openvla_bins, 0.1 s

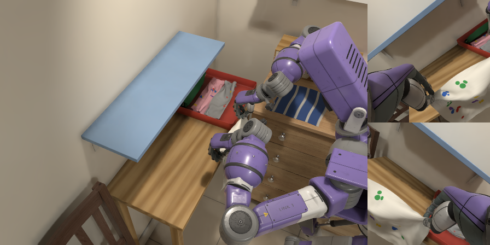R 229 -26 1331, 1 67 75, -89 -34 31, 0, tips 16 44 122, 20 56 126, 4 53 124, -12 49 121. L 134 115 1208, 0 67 75, 89 34 -31, 0, tips 17 -44 122, 22 -58 125, 4 -53 124, -12 -51 122. Base. Camera 1168, -4 -68 -73

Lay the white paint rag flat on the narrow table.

126 131 132 129 126 130 0 128 128 128 128 128 128 128 128 128 128 128 128 126 131 133 129 126 129 0 128 128 128 128 128 128 128 128 128 128 128 128 128 128 128
